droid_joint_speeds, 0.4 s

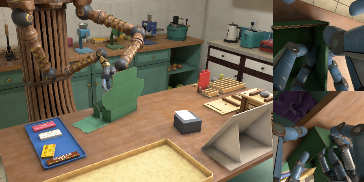R joints 73 -17 -118 112 -45 -90 40, 541 129 81, 62 -10 -77, 76 -13 63, 79, tips 0 -49 179, 50 0 179, 0 50 179, -50 0 179. L joints 26 76 -105 90 73 -92 23, 650 122 45, -8 28 -96, -69 68 26, 12, tips 0 21 175, 13 -2 171, 3 -11 170, -13 10 171. Torso joints 368. Base. Camera 1764 -1063 807, -61 69 -39, 75 67 2

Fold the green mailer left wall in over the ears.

[-0.04, 0.04, 0.03, -0.03, 0.02, 0.02, 0.05, 0.59, 0.000, 0.000, 0.000, 0.000, 0.000, 0.000, 0.000, 0.000, 0.000, 0.000, 0.000, 0.000, 0.00, 0.00, 0.00, 0.00, 0.00, 0.00, 0.00, 1.00, 0.000, 0.000, 0.000, 0.000, 0.000, 0.000, 0.000, 0.000, 0.000, 0.000, 0.000, 0.000, 0.000, 0.000, 0.000, 0.000]
